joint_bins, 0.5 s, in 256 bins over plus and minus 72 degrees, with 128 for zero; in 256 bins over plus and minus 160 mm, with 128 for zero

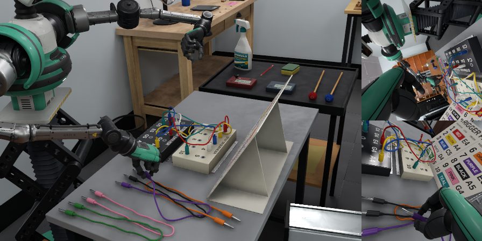R joints 0 82 -21 117 75 -36 2, 403 -293 878, -6 8 -100, 88 48 -1, 1, tips 15 35 124, 16 59 126, 7 45 63, -10 43 56, -22 42 51. L joints 95 30 -120 30 0 110 -6, 563 202 1074, 26 -86 -43, 95 30 -1, 8, tips 15 -30 124, 15 -63 125, 6 -43 74, -10 -40 66, -22 -39 59. Torso joints 314. Base. Camera 580 -1249 1550, -6 89 -46, 100 3 -7

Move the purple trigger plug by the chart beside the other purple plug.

119 142 125 132 171 136 67 1 128 128 128 128 128 128 128 128 128 128 128 128 128 128 128 128 128 128 128 128 128 128 23 128 128 128 128 128 128 128 128 128 128 128 128 128 128 128 128 128 128 128
